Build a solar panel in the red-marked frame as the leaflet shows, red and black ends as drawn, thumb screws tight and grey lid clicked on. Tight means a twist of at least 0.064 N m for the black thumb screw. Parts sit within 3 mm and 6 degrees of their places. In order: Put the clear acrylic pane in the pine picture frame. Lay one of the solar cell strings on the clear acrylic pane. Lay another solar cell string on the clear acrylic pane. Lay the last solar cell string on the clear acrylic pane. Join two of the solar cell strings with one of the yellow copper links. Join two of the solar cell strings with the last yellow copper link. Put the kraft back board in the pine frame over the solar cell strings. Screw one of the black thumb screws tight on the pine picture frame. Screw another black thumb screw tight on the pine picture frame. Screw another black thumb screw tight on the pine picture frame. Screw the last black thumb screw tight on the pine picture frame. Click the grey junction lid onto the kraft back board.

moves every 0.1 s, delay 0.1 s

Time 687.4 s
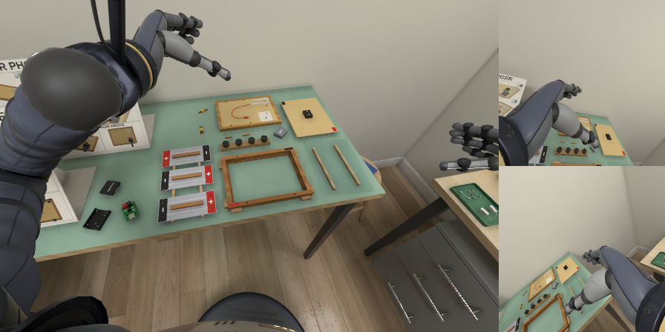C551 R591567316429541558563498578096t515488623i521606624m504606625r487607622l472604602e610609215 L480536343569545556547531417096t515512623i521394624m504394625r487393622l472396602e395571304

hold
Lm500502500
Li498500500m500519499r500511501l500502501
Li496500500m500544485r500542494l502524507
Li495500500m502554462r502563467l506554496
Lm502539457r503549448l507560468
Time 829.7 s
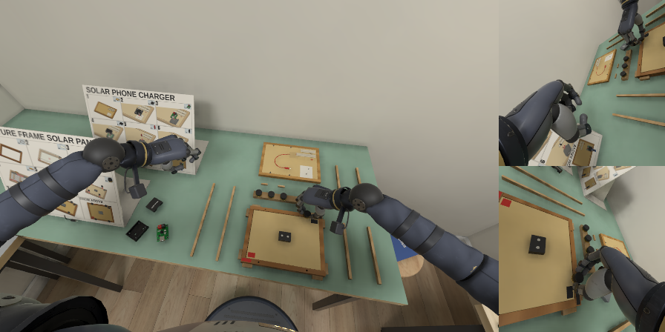C551 R546659327500600500422500563020t515528625i524563625m506563625r490540565l479539560e616600253 L452620347512594532417527451010t518471606i518435607m507457574r490460566l479461559e371584262

Ri500500499m500495500
Ri500501500m500495500
Rt500506499i499497499m500499499
Rt501511497i499494499m500497498r500500498l500500498
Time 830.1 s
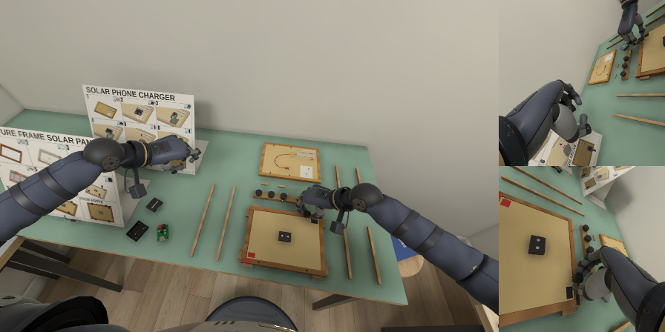C551 R546658327500600500422500563019t515526625i524562625m506559626r490540566l479539560e616600252 L452620346512594532417527451010t518471606i518435607m507457574r490460566l479461559e372584262

Rr500500497l501500497
Rt501511497m500496498r500500497
Ri499494499r500500497l501501497
Rt501511497i499494498r500500497
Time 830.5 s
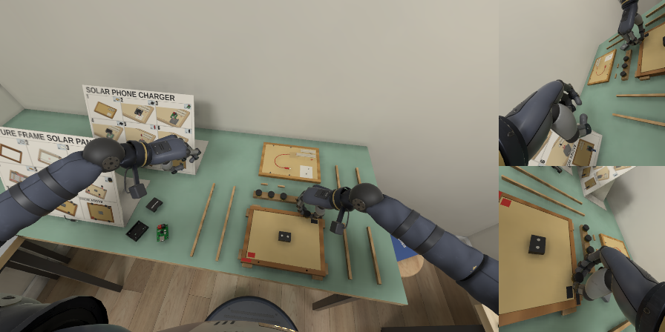C551 R546659327500600500422500563017t515528624i524561626m507559625r490540562l479539557e616600252 L452620347512594532417527451010t518471606i518435607m507457574r490460566l479461559e372584262

Rm499495498r500500497l500500498
Rt501512497i499494498r500500497l500500498
Rl500500498
Rr500501497l500501498
Ri499493498l500501498
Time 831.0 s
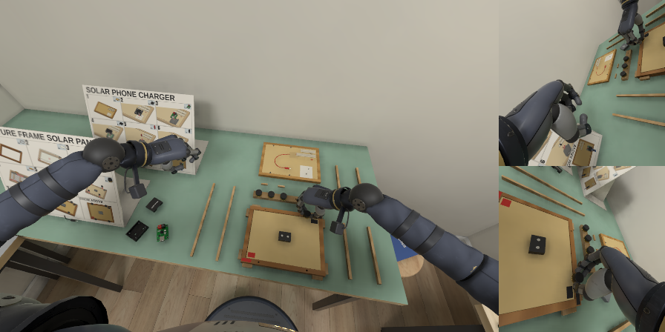C551 R546659327500600500422500563017t515529624i524561625m506559625r490540559l479540553e616600252 L452620347512594532417527451010t518471606i518435607m507457574r490460566l479461559e372584262

Rt501513497
Rr499501499l500501499
Rl500501499
Rr500502499
hold
Rt501514496i498492498m500494497
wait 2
Rt501508498i500496499m499497499r500500501l500500501
Rt500496500i502504500m497503500r500499502l500499502
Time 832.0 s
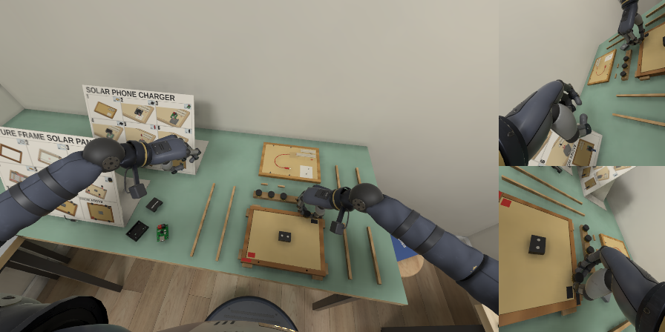C551 R546659327500600500422500563016t515529624i524561626m506559625r490543556l478542551e616600252 L452620347512594532417527451010t518471606i518435607m507457574r490460566l479461559e372584262

Rt499496500i503504500m498504500r500499502
Rt497497500i504502500m501505500r500499502l501499502
Rt494499500i505498500m504505500r500500502
Rt493501500i505496500m506504500
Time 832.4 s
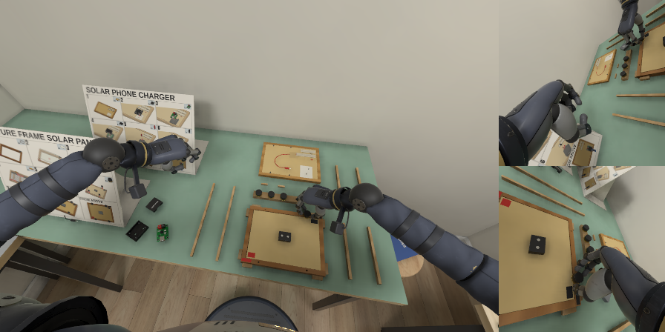C551 R546659327500600500422500563024t513525624i528564626m505564625r490542559l478540553e616600252 L452620346512594532417527451010t518471606i518435607m507457574r490460566l479461559e372584262

Rt495503500i503496500m505501500r500500501l500500501
Rt500508499i499494499m503496499r500500501l500500501
Rt505514498i495491498m500491498r500500501l500500501
Rt507517497i494490498m499490498r500500501
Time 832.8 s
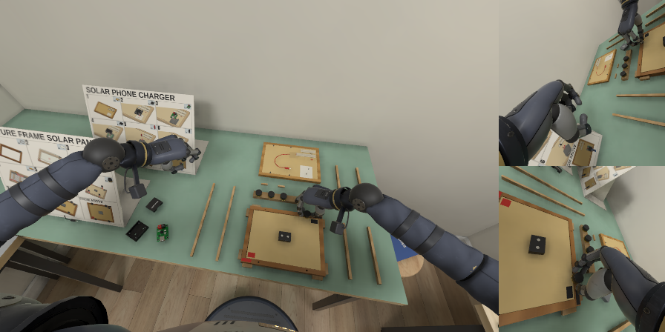C551 R546659327500600500422500563016t508530624i531558625m511563624r490542560l478540555e616600253 L452620347512594532417527451010t518471606i518435607m507457574r490460566l479461559e371584262

Rt510514497i495493498m498491497l500500501
Rm498491497r500500501
Rt510514496i495494497m497491497
Rt510514496i495494497m496491497
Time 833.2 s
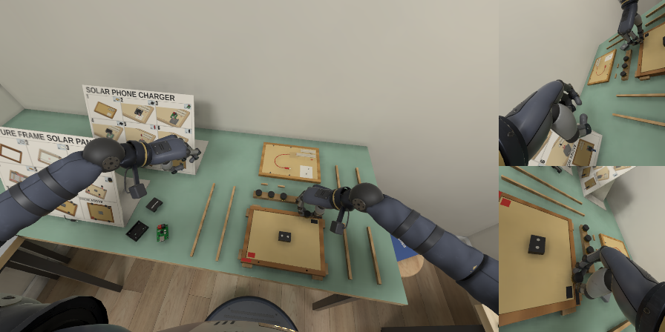C551 R546658327500600500422500563014t510530624i528558626m511560625r490542561l478540556e616600252 L452620346512594532417527451010t518471606i518435607m507457574r490460566l479461559e371584262

Rt510515496i494494497m496491497
Rt510515495m496491497
Rt510516495i495493497m497490497
Ri495492497
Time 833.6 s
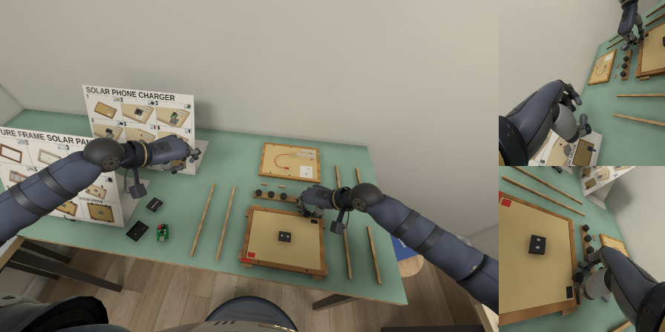C551 R546659327500600500422500563015t512529624i524560626m506558625r490542561l478540556e616600253 L452620347512594532417527451010t518471606i518435607m507457574r490460566l479461559e371584262

Rt510517495i496492497m499490497
Rt505514496i498493497m499494498
R500500500500501500500t505505498i500499499m497499499
Rt506497500i501505500m495502500
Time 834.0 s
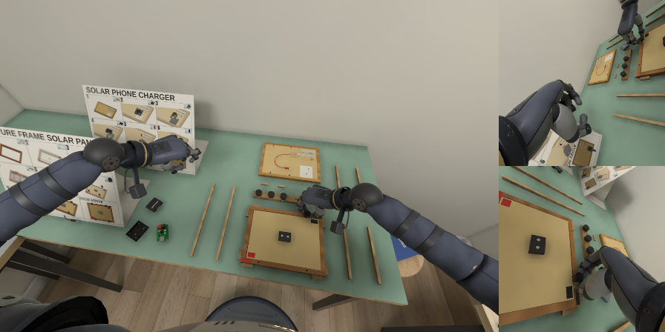C551 R546659327500600500422500563015t513529624i520561625m504556625r490542561l478540556e616600253 L452620346512594532417527451010t518471606i518435607m507457574r490460566l479461559e371584262

R500500500t506495500i501505500m496503500
Rt503496500i502503500m499504500
Rt498498500i503501500m501504500
Rt496499500i504499500m502503500
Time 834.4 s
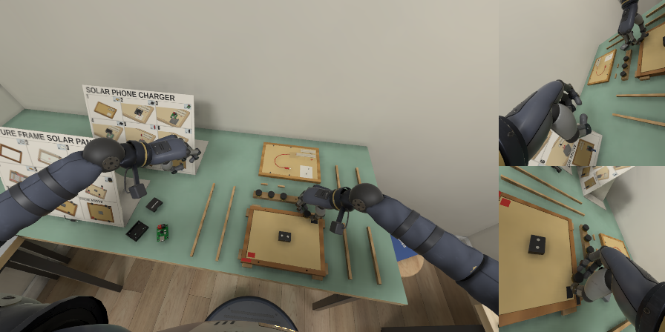C551 R546659327500600500422500563024t518524624i522566625m500560625r490542561l478540556e616600252 L452620347512594532417527451010t518471606i518435607m507457574r490460566l479461559e372584262

Rt499500500i500501500m500499500
Rm501501500r500500501
Rt499501500i499503500m504507500r499500502l500500502
hold
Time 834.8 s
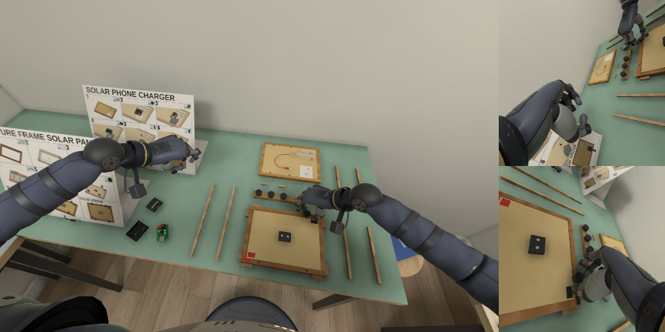C551 R546659327500600500422500563025t516524624i523567625m502562625r490542562l478540556e616600252 L452620347512594532417527451010t518471606i518435607m507457574r490460566l479461559e371584262

R500498500t499499500i501503500m503508500r500500502
R500492500l500500501
R499486500501500500500t500498500i500502500
R493482503504500501500r500499501
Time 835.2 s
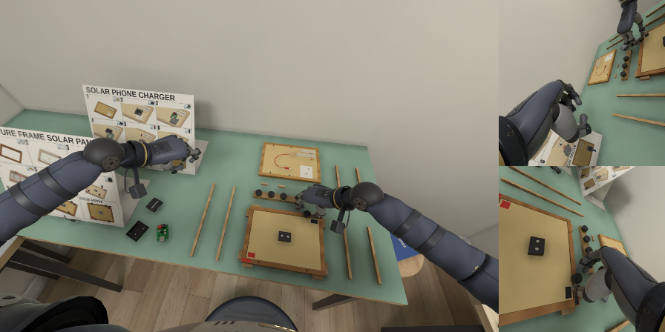C551 R546656327500600500422500563032t515524624i524570625m506571625r490542564l478540558e616600252 L452620346512594532417527451010t518471606i518435607m507457574r490460566l479461559e372584262

R485481506507500502500m501500500l501499501
R476481510512500503500r500499501
R469483514515500504500r500499501
R463485518513500504500l500500501
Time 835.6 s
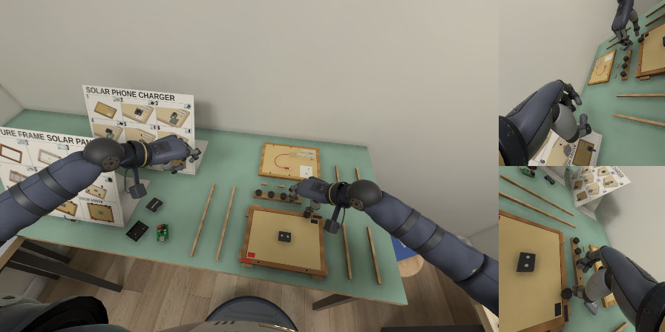C551 R538648331496599514423488562033t515523624i524571625m506571625r490541565l479539559e615601253 L452620347512594532417527451010t518471606i518435607m507457574r490460566l479461559e371584262

R459488520509500502500
R457495522501499500500
R457502523493499498500
R461507523488500496500
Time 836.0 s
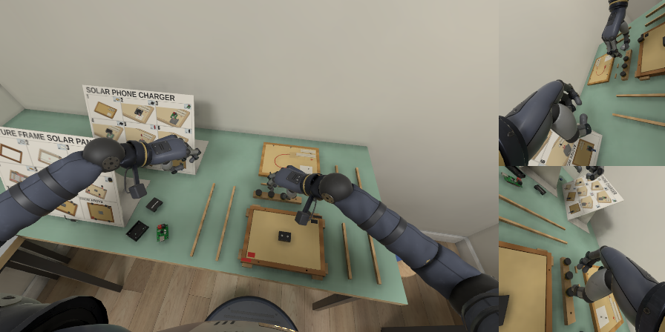C551 R520645340494598521422482561034t515523624i524571625m507571625r490540566l478539560e603609261 L452620347512594532417527451010t518471606i518435607m507457574r490460566l479461559e371584263

R466509520486500496500
R475509514488500497500
R483510509492500498500
R492510504496500499500
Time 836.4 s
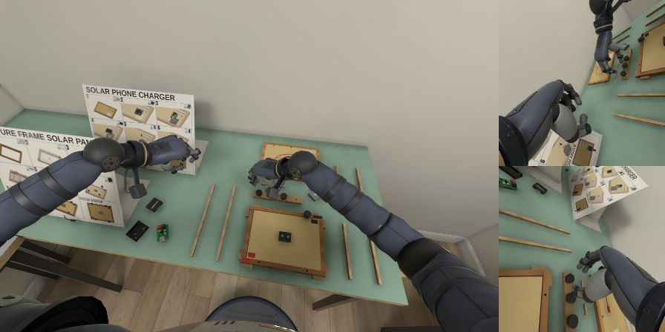C551 R506650347500600501422499562034t515523624i524571625m507571625r490540566l478539560e584609278 L452620346512594532417527451010t518471606i518435607m507457574r490460566l479461559e372584262

R498509501
R501506500
hold
hold
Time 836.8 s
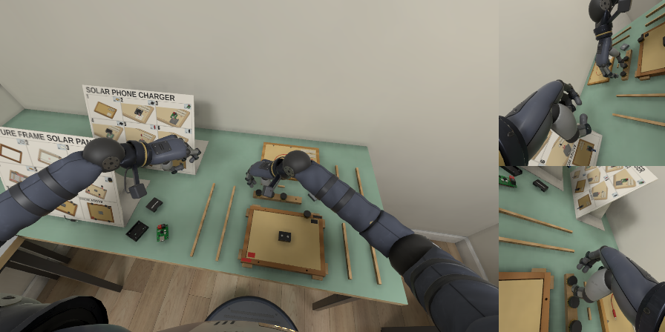C551 R506652348500600500422500562034t515523624i524571625m507571625r490540566l478539560e582610279 L452620347512594532417527451010t518471606i518435607m507457574r490460566l479461559e371584262

hold
R501506500
R501513499499501500500
R501515499
R501512500
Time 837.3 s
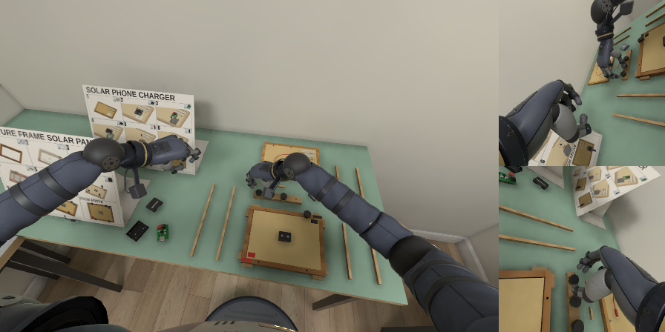C551 R506655348500600500422500563034t515523624i524571625m507571625r490540566l478539560e582610278 L452620347512594532417527451010t518471606i518435607m507457574r490460566l479461559e372584262

R500509500
R500506500
R500503500
hold
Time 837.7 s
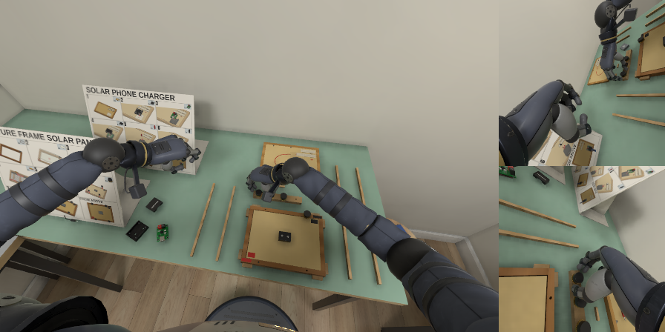C551 R506659348500600500422500563034t515523624i524571625m507571625r490540566l478539560e581611277 L452620346512594532417527451010t518471606i518435607m507457574r490460566l479461559e372584262

hold
Rt500504500i500496500m500497500
Rt500505500i500495500m500496500
Ri500495500m500496500
Rt500504500i500495500m500496500
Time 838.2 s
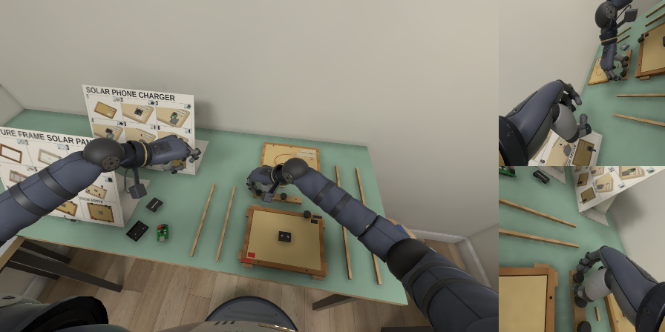C551 R506659348500600500422500563028t515526624i524568625m507569625r490540566l478539560e581611277 L452620347512594532417527451010t518471606i518435607m507457574r490460566l479461559e372584262

Rt500504500i500495500m500496500
Rt500504500i500495500m500496500
Rt500499500i500499500m500496501
Rm500496501
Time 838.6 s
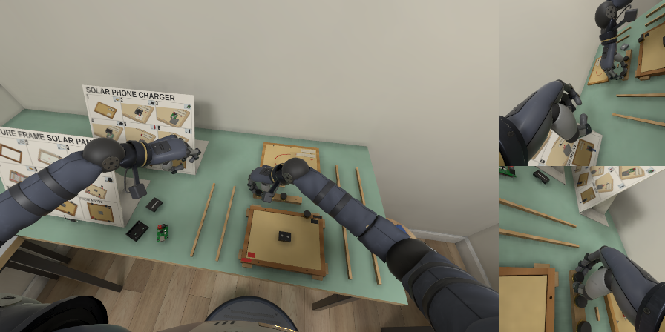C551 R506659348500600500422500563020t515529625i524563626m507564625r490540566l478539560e581611277 L452620347512594532417527451010t518471606i518435607m507457574r490460566l479461559e372584262

Rt500505499i499496499m500499499
Rt501513497i499493498m500498498r500500498l501500498
Rt501514497r500500497
Rm499496498r500500497l501500497
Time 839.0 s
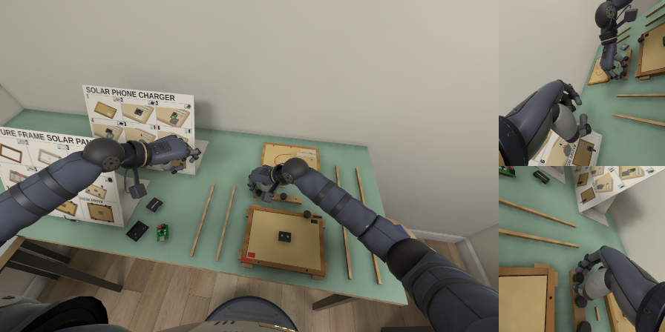C551 R506659348500600500422500563018t515529624i524562626m507563625r490540566l479539559e581611277 L452620347512594532417527451010t518471606i518435607m507457574r490460566l479461559e372584262

Ri499493498r500500497
Rr500500497l500500498
Rr500500497l500500498
hold
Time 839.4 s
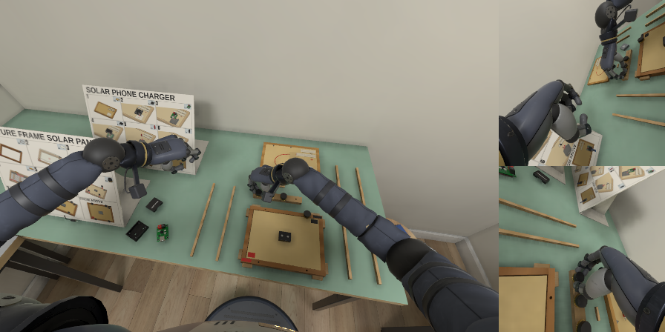C551 R506659348500600500422500563017t514530624i524562626m506562625r490540562l479540556e581611277 L452620347512594532417527451010t518471606i518435607m507457574r490460566l479461559e372584262

Rt503511497r500500497l500501498
R500499500
R500493500r500501498l500501498
R500487499
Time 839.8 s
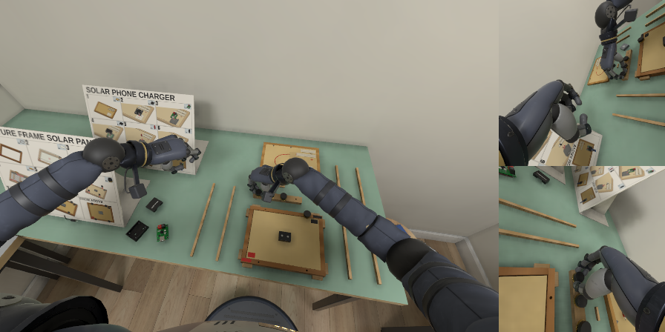C551 R506659348500600499422500563017t515531624i524562626m506562625r490540558l479541553e581611277 L452620347512594532417527451010t518471606i518435607m507457574r490460566l479461559e372584262

R502483493i498492498r500501499l500501498
R505482486
R509483475r499501499
R511486468500499500500
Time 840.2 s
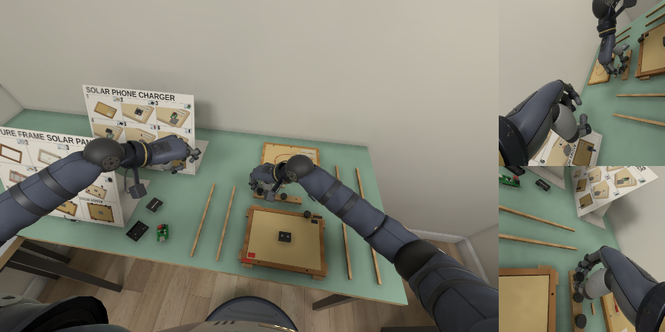C551 R508652343500600500422500563017t515531624i524562626m506562624r491541557l478542551e585611276 L452620346512594532417527451010t518471606i518435607m507457574r490460566l479461559e372584262

R509493472i499491497r499501499
R506500480t502513497m500496499r500502499
R503505490t502511497
R501507497i498492497m500497499
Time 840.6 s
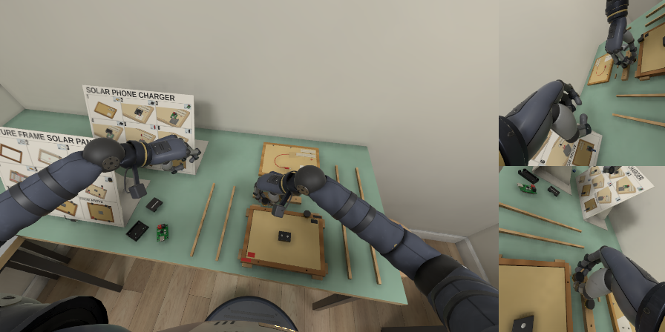C551 R511650333500600500422500563016t514530624i524562626m506562625r490543556l478542551e592612269 L452620347512594532417527451010t518471606i518435607m507457574r490460566l479461559e371584262

R500505501
hold
hold
hold
hold
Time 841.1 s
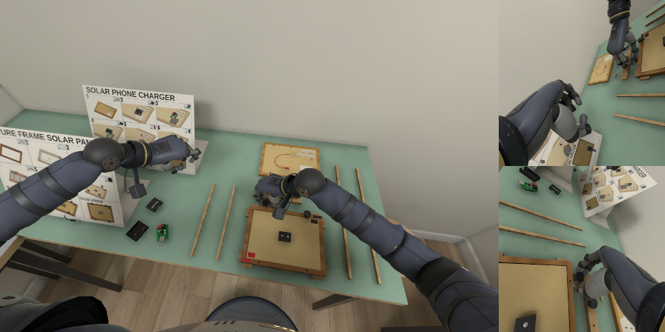C551 R511651333500600500422500562016t514530624i524562625m506562625r490543556l478542551e592612269 L452620347512594532417527451010t518471606i518435607m507457574r490460566l479461559e371584262

R500504498
R501507497
R502509497
R501508499
R500505500
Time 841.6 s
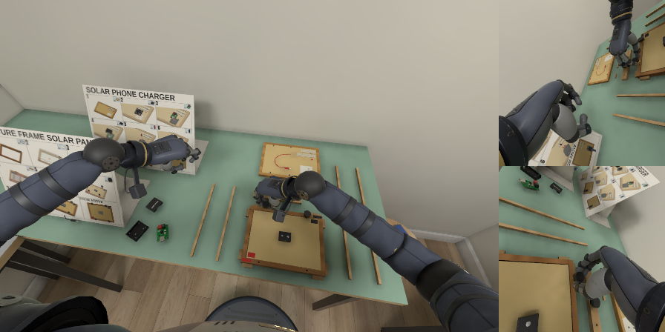C551 R512654332500600500422500562016t514530624i524562625m506562625r490543556l478542551e592612267 L452620347512594532417527451010t518471606i518435607m507457574r490460566l479461559e372584262

R499503500
R500503499
R500503499
R500503500500501500500
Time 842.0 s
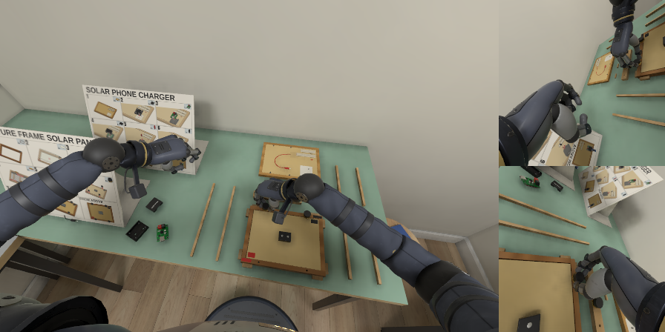C551 R512656332500600500422500562016t514530624i524562625m506562625r490543556l478542551e592613267 L452620346512594532417527451010t518471606i518435607m507457574r490460566l479461559e372584262

R500503500
R500502500
R500502500
hold
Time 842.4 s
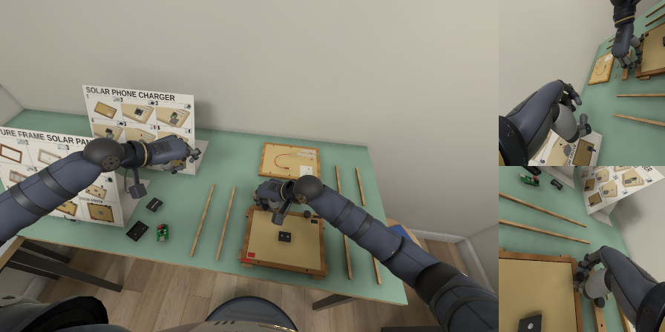C551 R512657332500600500422500563016t514530624i524562625m506562625r490543556l478542551e592613266 L452620346512594532417527451010t518471606i518435607m507457574r490460566l479461559e372584262

hold
hold
R500501500
R500502500
R500502500
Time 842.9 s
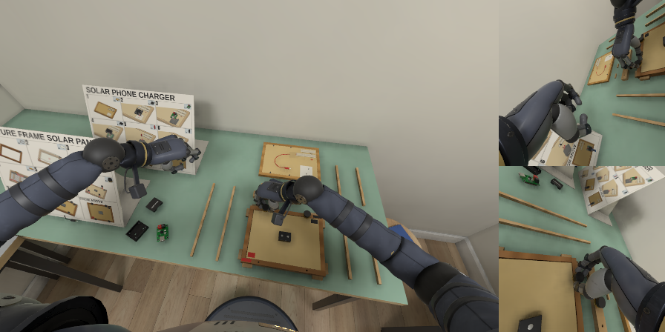C551 R512658332500600500422500563016t514530624i524562625m506562625r490543556l478542551e592613266 L452620347512594532417527451010t518471606i518435607m507457574r490460566l479461559e372584262

hold
Rm501497499
hold
Rt502508498i499494498m500498499
R498501501t501503500i500498500m499499500
R496502502t500499500i500501500m499501500
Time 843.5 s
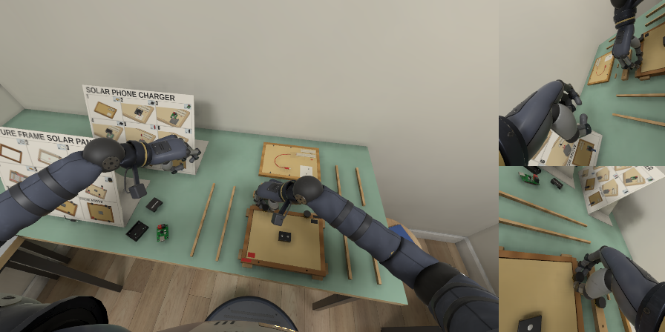C551 R511658332500600500422500563017t515530624i524562625m506562625r490543556l478542551e592614266 L452620347512594532417527451010t518471606i518435607m507457574r490460566l479461559e372584262

R496502503t500499500i500503500m500503500
R495501504t500498499i500504500m500504500
R493500502
R492500498i500502500m500501500
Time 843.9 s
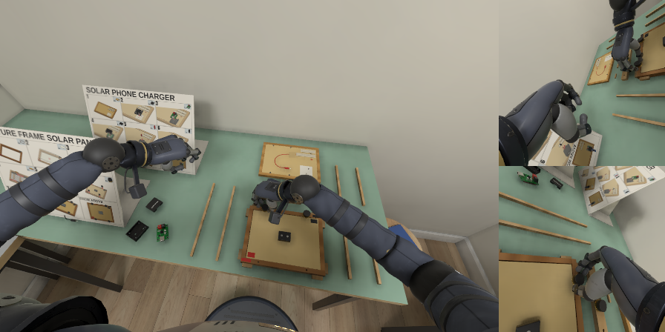C551 R510658333500600500422501563027t514523625i524565625m506565625r490543556l478542551e590614267 L452620347512594532417527451010t518471606i518435607m507457574r490460566l479461559e371584262

R491500498t501505499
R490499501t502507499
R490499505t502508499
R492499508t501510499
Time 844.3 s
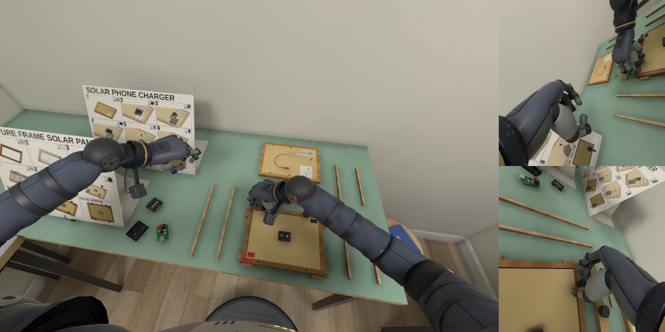C551 R506659332500600499422501563031t515520625i524566625m506566625r490543556l478542551e587615268 L451620347512594532417527451010t518471606i518435607m507457574r490460566l479461559e371584263

R495499510t499511499
R500499512t496510499
R504499512t494508498
R508500511t492503499
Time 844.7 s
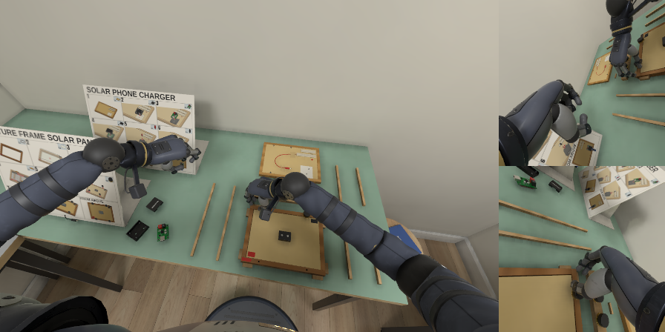C551 R505658336500600500422500563017t519534623i524566625m506566625r490543556l478542551e585614271 L452620347512594532417527451010t518471606i518435607m507457574r490460566l479461559e372584263

R510501507t492498500
R512501503t493494501
R512501499t495490502
R510501495t498488502
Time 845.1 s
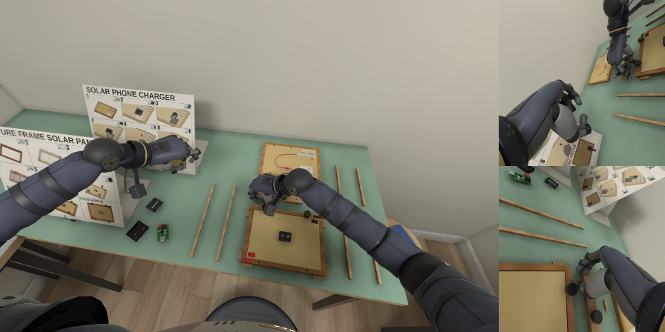C551 R508658338500600500422500563014t511537622i524566625m506566625r490543556l478542551e586614271 L452620346512594532417527451010t518471606i518435607m507457574r490460566l479461559e372584262

R508501492t501487502
R505501491t503489502
R501500490t505492502
R497500490t505496501
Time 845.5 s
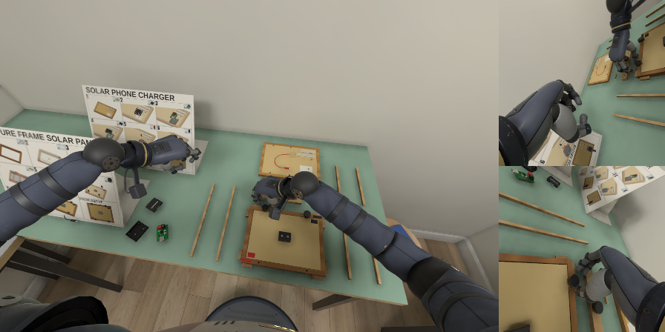C551 R510658335500600500422500563029t511522625i524566625m506566625r490543556l478542551e589614268 L452620346512594532417527451010t518471606i518435607m507457574r490460566l479461559e371584262

R494500492t505499500
R492499495t504502500e498500502
R492499499t503504500
R492499502t502505500
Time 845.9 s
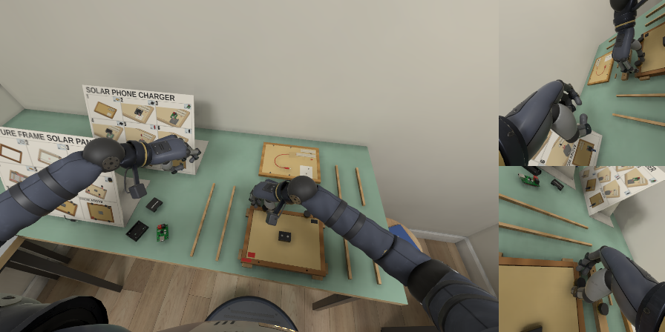C551 R508658332500600500422500563031t515519625i524566625m506566625r490543556l478542551e589614268 L452620347512594532417527451010t518471606i518435607m507457574r490460566l479461559e371584262

R492500504t501507499
R493500507t500509499
R495500509t498510498
R499500511t496511498
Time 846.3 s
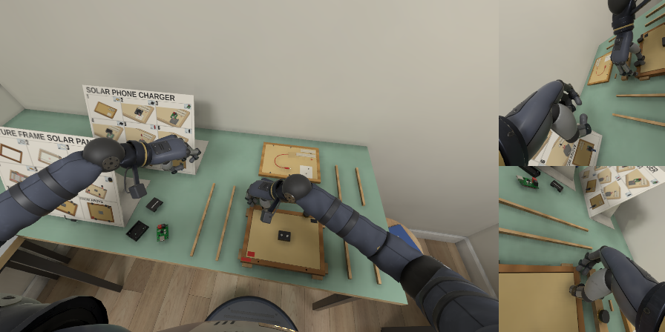C551 R505658334500600499422500563029t520522625i524566625m506566625r490543556l478542551e586614270 L452620347512594532417527451010t518471606i518435607m507457574r490460566l479461559e372584263

R504500511t494509498
R508499511t491507498
R511499510t488503499
R512501505t490497500
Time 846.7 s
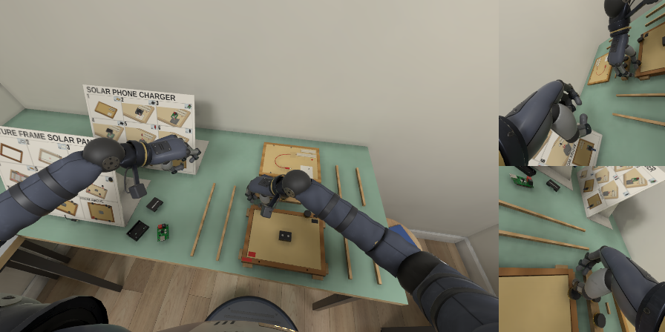C551 R506658337500600500423500563016t518535622i524566625m506566625r490543556l478542551e586614272 L452620347512594532417527451010t518471606i518435607m507457574r490460566l479461559e372584263

R512502499t494494501
R511502495t497491502
R508501492t500490503
R505501491t502490503
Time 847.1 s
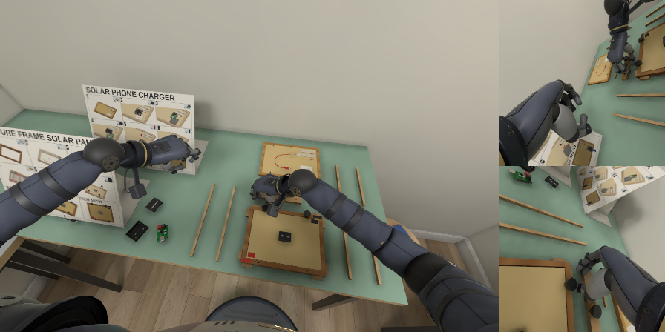C551 R510658337500600500422500563021t508530623i524566625m506566625r490543556l478542551e589613270 L452620346512594532417527451010t518471606i518435607m507457574r490460566l479461559e371584262

R501501490t504492502
R497500490t506495501
R494500492t507498501
R492500494t507501500
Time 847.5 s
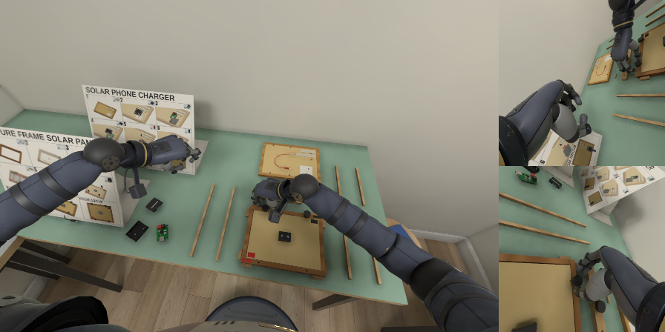C551 R509658333500600500422500563030t511520625i524566625m506566625r490543556l478542551e590614268 L452620347512594532417527451010t518471606i518435607m507457574r490460566l479461559e371584262

R491500498t506503500
R491500501t503505499
R492499505t502506499
R493499507t500507499
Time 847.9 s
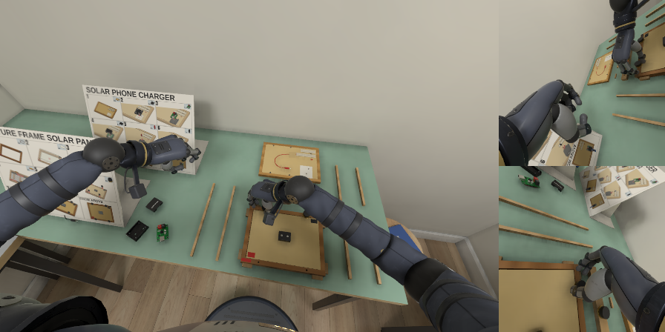C551 R506659332500600499422500563031t517520625i524566625m506566625r490543556l478542551e588614268 L452620347512594532417527451010t518471606i518435607m507457574r490460566l479461559e371584263

R496500509t498508499
R500500511t496509499
R504500512t494508499
R508500511t492505499
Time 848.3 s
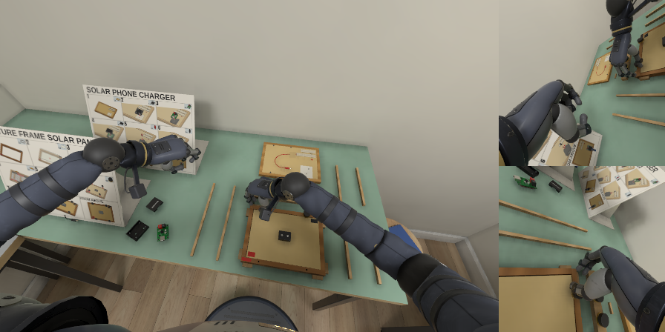C551 R504658335500600499422500563023t522528624i524566625m506566625r490543556l478542551e586614271 L452620347512594532417527451010t518471606i518435607m507457574r490460566l479461559e372584263

R511500508t490500499
R513501504t491495500
R513501499t493491501
R511501495t496489502
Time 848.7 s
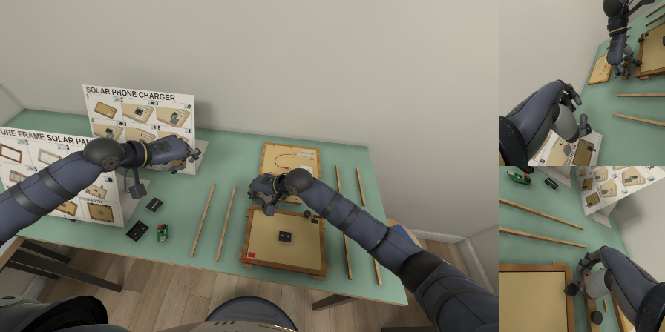C551 R508658338500600500422500563015t512536622i524566625m506566625r490543556l478542551e587613271 L452620346512594532417527451010t518471606i518435607m507457574r490460566l479461559e372584262

R508502492t500488502
R505501491t502490502
R502501490t504492502
R498500491t506496501
